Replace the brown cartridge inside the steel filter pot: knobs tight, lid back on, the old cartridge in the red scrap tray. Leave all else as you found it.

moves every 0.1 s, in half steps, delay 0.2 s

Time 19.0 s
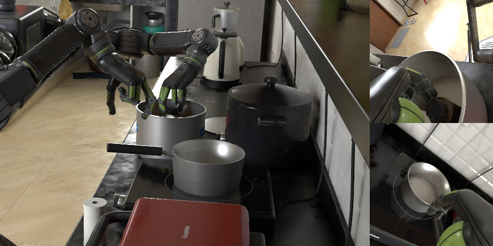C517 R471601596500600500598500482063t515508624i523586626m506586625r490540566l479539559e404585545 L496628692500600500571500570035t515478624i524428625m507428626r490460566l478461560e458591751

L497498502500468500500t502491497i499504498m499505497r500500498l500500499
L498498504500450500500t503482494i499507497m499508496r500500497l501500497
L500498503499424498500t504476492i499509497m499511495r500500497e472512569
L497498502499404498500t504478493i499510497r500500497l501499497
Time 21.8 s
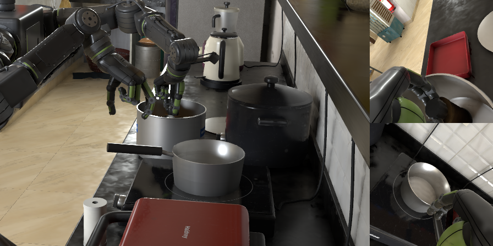C517 R471601596500600500598500482063t515508624i523586626m506586625r490540566l479539559e404586546 L495628692500600500542500409023t513473624i523434625m506436625r490457556l478458551e460563725

L501496504
Lt504483496i499509498m500508498
L501496504t501493499i500503499m500503499
L504494505500502500500t500501500i500499500m500499500
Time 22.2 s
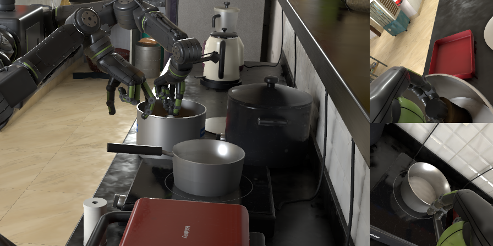C517 R471601596500600500598500482063t515508624i523586626m506586625r490540566l479539559e404586546 L495628692500600500546500411023t514473624i524434625m506435625r490457556l478458551e460560724

L504494505500506500500t500503500i500497500m500497500
L501496504500514500500t500504500i500495500m500495500
L498494501500534500500t501507500i500493500m500491499r500502503l500501501
L497490500500556500500t502505500r500502506l501502505
L496486501500582500500m500496500r500501505l500501504
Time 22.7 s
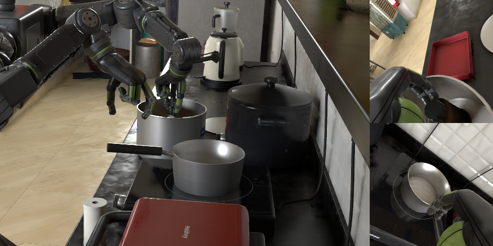C517 R471602596500600500598500482063t515508624i523586626m506586625r490540566l479539559e404586546 L496627693500600500541500409030t513477624i524431625m506432626r490457556l478458551e460560724

L497486502500604500500t501500500r500500503l501502504
L498490504502614499500r500500502l501502503
L500494503500616500500r500500502l501501503
L500502503501616502500r500500502
